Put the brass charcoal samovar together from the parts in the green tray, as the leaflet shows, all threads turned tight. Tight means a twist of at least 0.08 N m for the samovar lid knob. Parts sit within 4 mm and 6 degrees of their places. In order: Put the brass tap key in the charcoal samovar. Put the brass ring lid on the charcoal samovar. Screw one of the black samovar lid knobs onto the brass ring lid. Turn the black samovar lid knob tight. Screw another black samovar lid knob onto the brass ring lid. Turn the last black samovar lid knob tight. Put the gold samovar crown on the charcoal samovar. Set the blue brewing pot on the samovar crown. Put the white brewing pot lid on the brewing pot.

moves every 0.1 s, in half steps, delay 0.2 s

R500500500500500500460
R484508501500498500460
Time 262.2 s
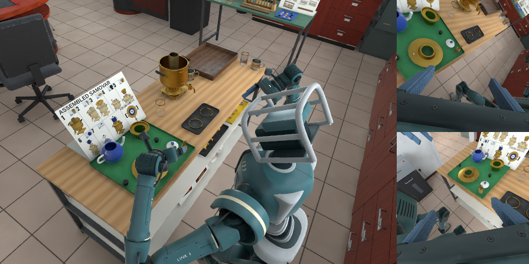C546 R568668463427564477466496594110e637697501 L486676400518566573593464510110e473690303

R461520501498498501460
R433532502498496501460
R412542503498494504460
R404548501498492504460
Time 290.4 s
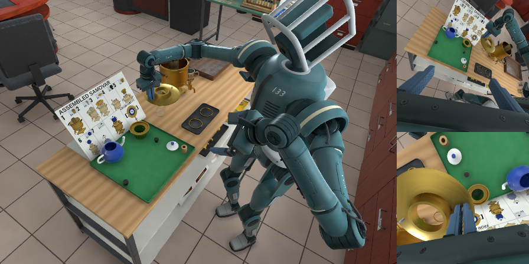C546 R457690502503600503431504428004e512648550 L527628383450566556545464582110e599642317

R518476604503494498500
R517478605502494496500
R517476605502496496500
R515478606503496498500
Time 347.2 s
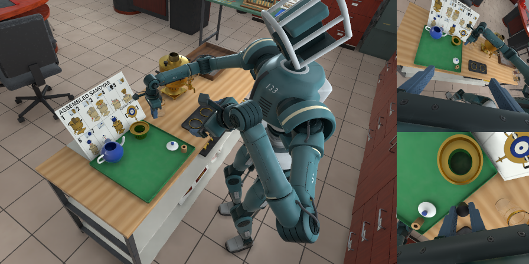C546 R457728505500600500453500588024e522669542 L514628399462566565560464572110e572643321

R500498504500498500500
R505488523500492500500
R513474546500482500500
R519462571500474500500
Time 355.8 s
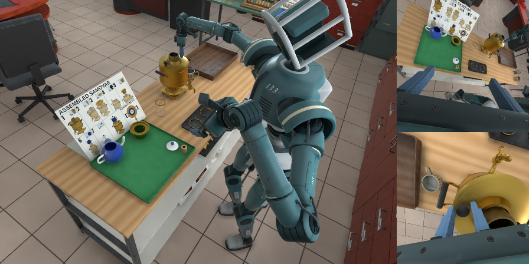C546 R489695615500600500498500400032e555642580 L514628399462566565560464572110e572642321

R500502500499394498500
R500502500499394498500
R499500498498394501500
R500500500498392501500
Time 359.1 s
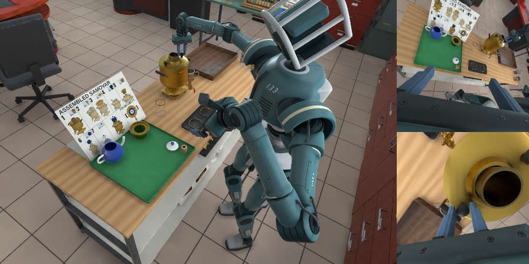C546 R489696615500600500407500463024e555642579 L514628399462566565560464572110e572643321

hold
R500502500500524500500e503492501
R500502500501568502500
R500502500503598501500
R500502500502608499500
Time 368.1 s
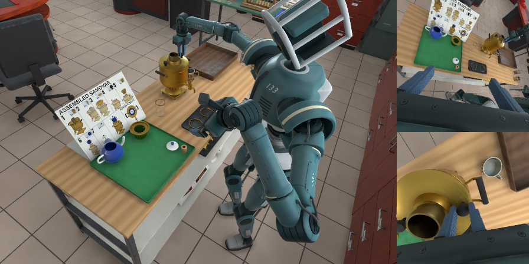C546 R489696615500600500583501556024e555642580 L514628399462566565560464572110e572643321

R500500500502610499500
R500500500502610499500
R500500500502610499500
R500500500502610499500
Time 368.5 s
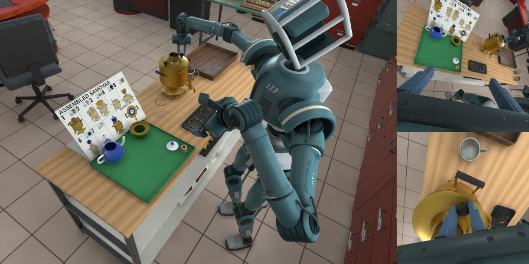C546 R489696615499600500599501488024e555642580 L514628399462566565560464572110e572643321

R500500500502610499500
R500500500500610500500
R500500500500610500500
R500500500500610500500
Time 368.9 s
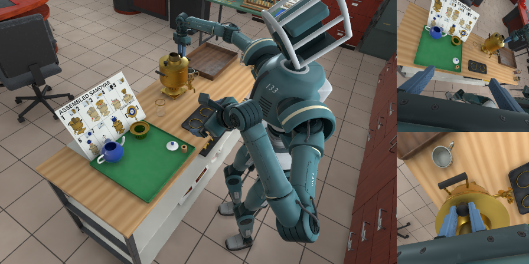C546 R489696615500600500561500420024e555642579 L514628399462566565560464572110e572643321

R500500500500586500500
R500500500502542499500
R502500499500512500500
hold
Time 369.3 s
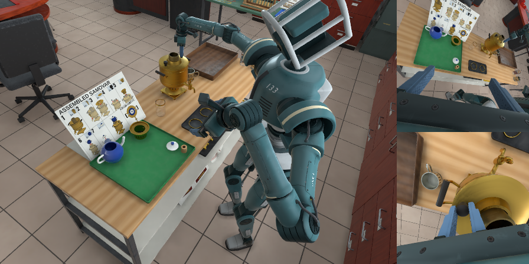C546 R489696615500600500491500400024e555642579 L514628399462566565560464572110e572643321

hold
hold
R500500500500498500510
R500500500500500500508
R500500500500500500500
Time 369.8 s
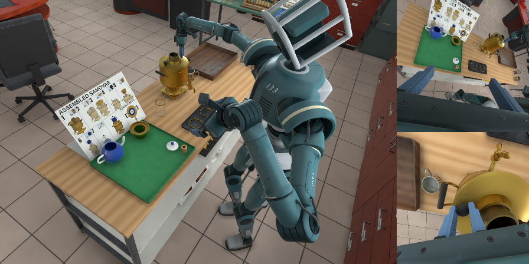C546 R489696615500600500485500401024e555642579 L514628399462566565560464572110e572643321

hold
R498496501500492500500
R498492501500476500500
R498492501500450500500
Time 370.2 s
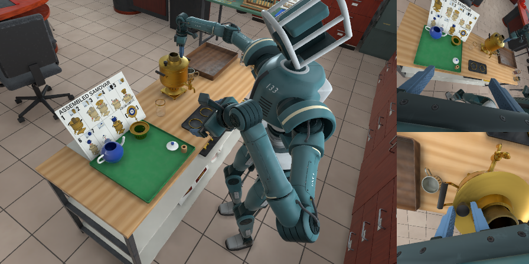C546 R489696615500600500486500401032e555642579 L514628399462566565560464572110e572643321

R500496500500420500500
R500498500500402500500
R501500502500394500500
R500500500497392499500
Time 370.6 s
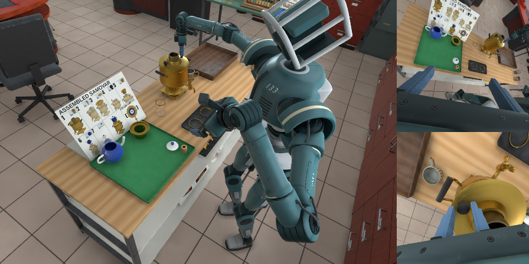C546 R489694615500600500530500405032e555642579 L514628399462566565560464572110e572643321

R500500500497394499500
R500500500500394500500
R500500500500394500500
R500500500498392501500
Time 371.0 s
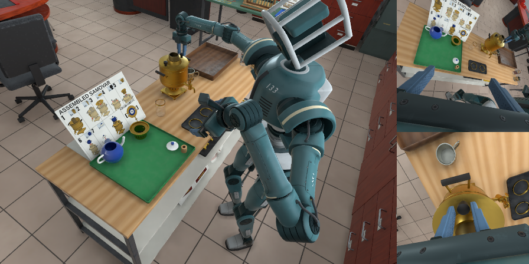C546 R489694615500600500588500453032e554642579 L514628399462566565560464572110e572643321

R500500500498392501500
R500500500500394500500
R500500500500394500500
R500500500498394501500
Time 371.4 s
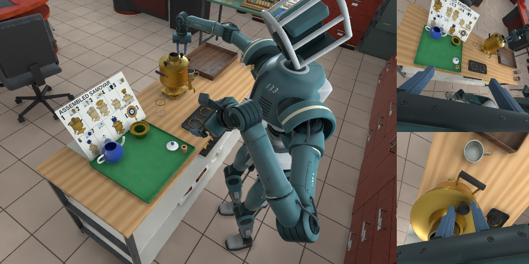C546 R489694615500600500596500530032e555642579 L514628399462566565560464572110e572643321

R500500500498394501500
R500500500500394500500
R500500500500392500500
R500500500500392500500
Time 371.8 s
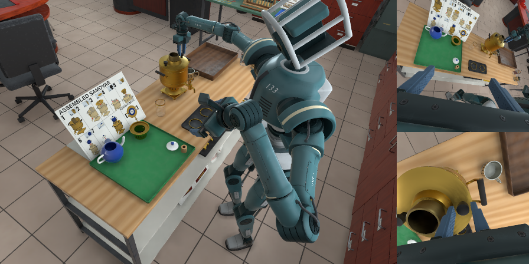C546 R489694615500600500547500588032e555642579 L514628399462566565560464572110e572643321

R500500500497394499500
R500500500497394499500
R500500500500394500500
R500500500500392500500
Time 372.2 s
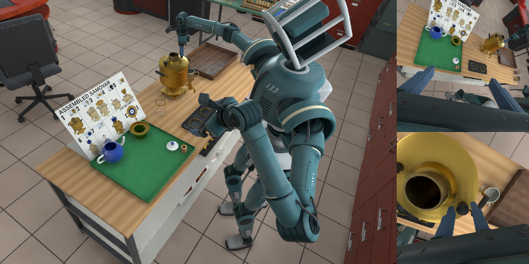C546 R489694615500600500481500598032e555642579 L514628399462566565560464572110e572643321

R500502500498392501500
R500504500498394501500
R501504502500394500500e499492503
R500504500499392498500
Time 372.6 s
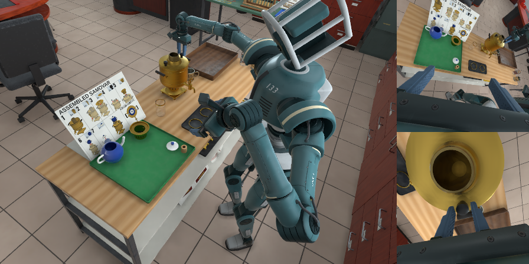C546 R489695615500600500412500547032e555641579 L514628399462566565560464572110e572643321

R500502500498392501500
R500504500498418501500
R501502502500460500500
hold
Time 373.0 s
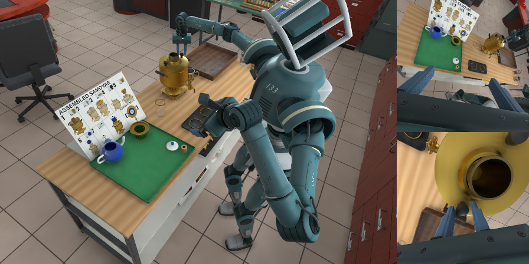C546 R489696615500600500402500480032e555641580 L514628399462566565560464572110e572642321

hold
R499500498500500500481
hold
hold
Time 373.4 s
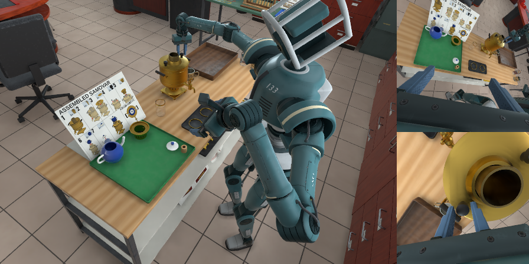C546 R489696615500600500407500463032e555641580 L514628399462566565560464572110e572642321

hold
R500500500500508500500
R500500500500544500500
R500500500500584500500
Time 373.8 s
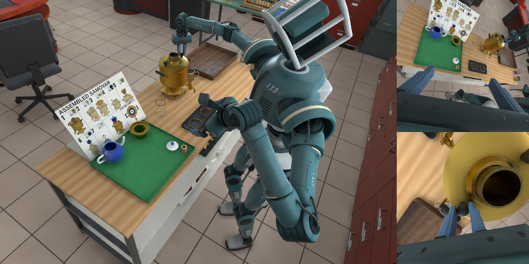C546 R489696615500600500407500463024e555641580 L514628399462566565560464572110e572642321

R500500500502606499500
R500500500502610499500
R500500500502610499500
R500500500502610499500
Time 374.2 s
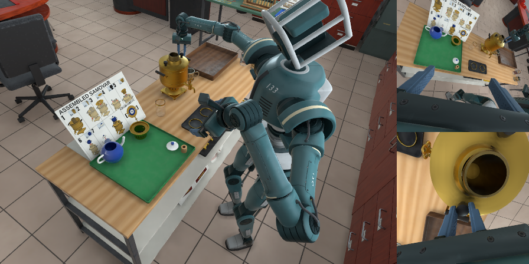C546 R489696615500600500403500524024e555641579 L514628399462566565560464572110e572642321

R500500500502610499500
R500500500502610499500
R500500500503610501500
R500500500503610501500
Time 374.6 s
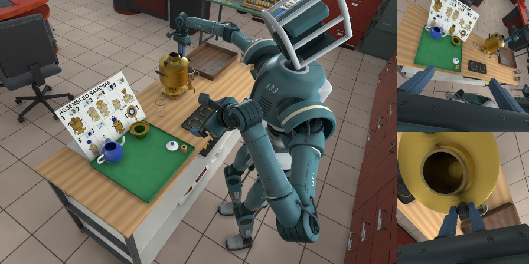C546 R489696615500600500450500586024e554641579 L514628399462566565560464572110e572642321

R498500501501610502500
R498500501502610499500
R500500500502610499500
R500500500502610499500
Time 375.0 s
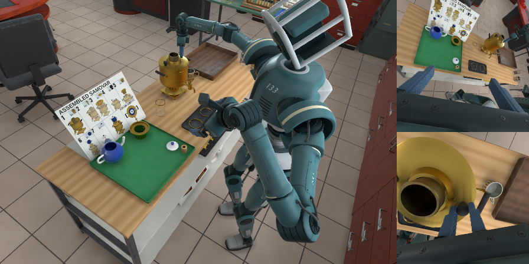C546 R489696615500600500517500598024e555641579 L514628399462566565560464572110e572642321

R501500502502610499500
R501500502502610499500
R501500502502610499500
R502498499502610499500
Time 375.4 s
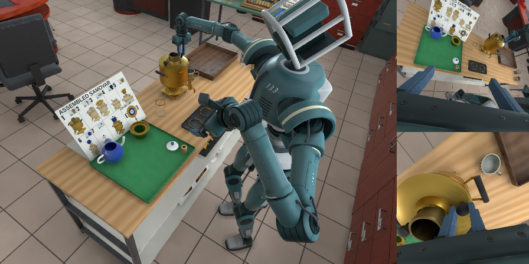C546 R489696615500600499583500556024e554642579 L514628399462566565560464572110e572642321

R502498499503610498500
R500500500502610499500
R500500500502610499500
R500500500502610499500
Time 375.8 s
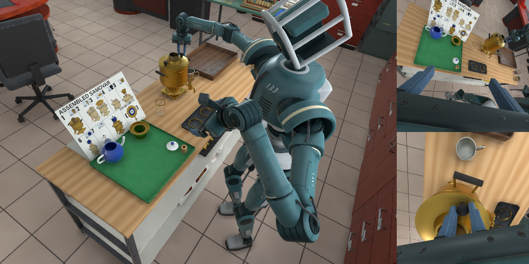C546 R489696615500600500595500469024e555642579 L514628399462566565560464572110e572642321

R500498500502610499500
R500498500500610500500
R502500499500610500500
R502500499500602500500
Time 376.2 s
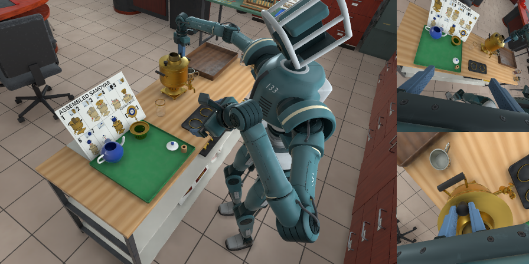C546 R489696615500600500552500415024e555642579 L514628399462566565560464572110e572642321

R500498500500566500500
hold
hold
hold
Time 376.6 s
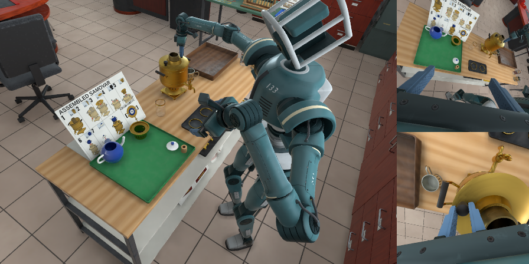C546 R489696615500600500487500401024e555642579 L514628399462566565560464572110e572642321

hold
hold
hold
R499498498
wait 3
R502498499500500500510
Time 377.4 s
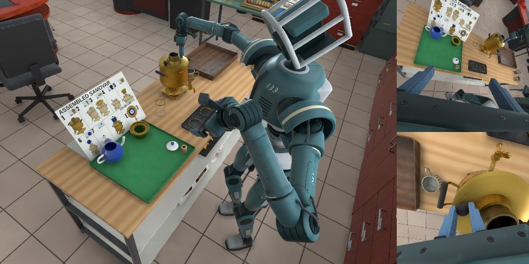C546 R488696615500600500486500401024e554642579 L514628399462566565560464572110e572642321

R502498499500500500508
hold
hold
R500498500500492500500
R500494500500478500500
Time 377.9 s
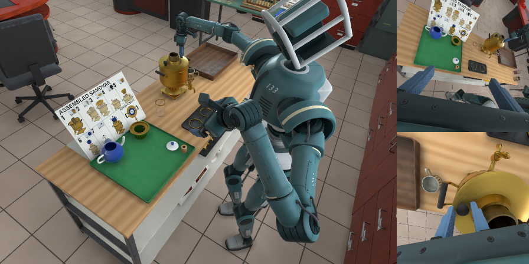C546 R489695615500600500486500401032e555642579 L514628399462566565560464572110e572642321

R500492500500452500500
R500494500500420500500
R498498501500400500500
R498500501500394500500
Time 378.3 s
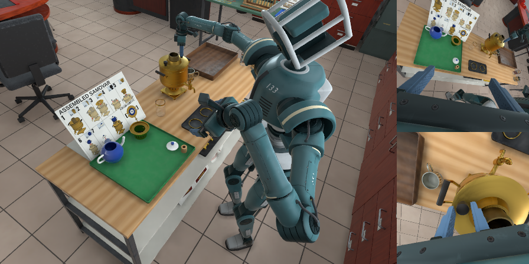C546 R489695615500600500504500400032e555642579 L514628399462566565560464572110e572642321

R500500500498394501500
R500500500497394499500
R500500500500392500500
R500500500500392500500
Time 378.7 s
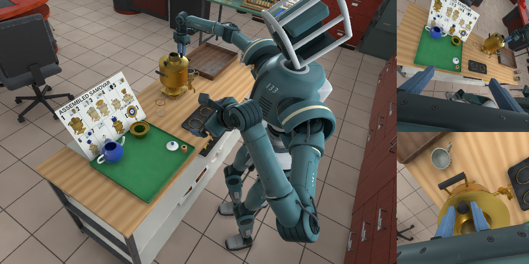C546 R489694615500600500571500429032e555642579 L514628399462566565560464572110e572642321

R501500502500394500500
R500500500498394501500
R499502498498392501500
R500500500500392500500
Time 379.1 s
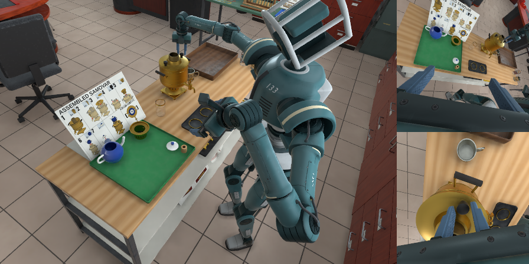C546 R489694615500600500600500510032e555642579 L514628399462566565560464572110e572642321

R500500500500394500500
R500500500500394500500
R500500500500394500500
R500500500499394498500
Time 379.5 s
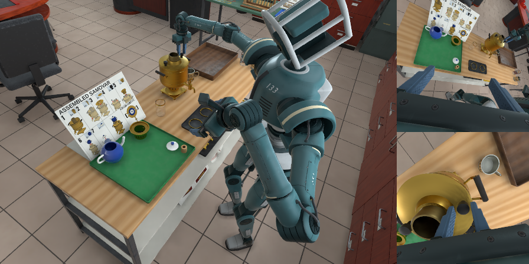C546 R489694615500600500563500577032e555641579 L514628399462566565560464572110e572642321

R500500500497394499500
R500500500498392501500
R500500500498392501500
R500500500500392500500
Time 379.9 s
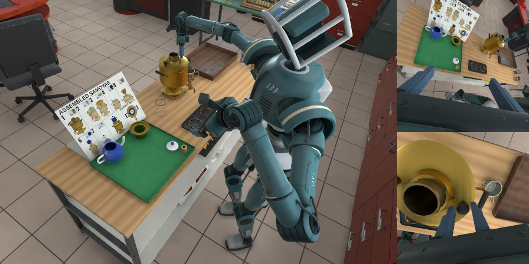C546 R489694615500600500501500600032e554642579 L514628399462566565560464572110e572642321

R500500500500394500500
R500502500498394501500
R500504500497394499500
R500504500499394498500
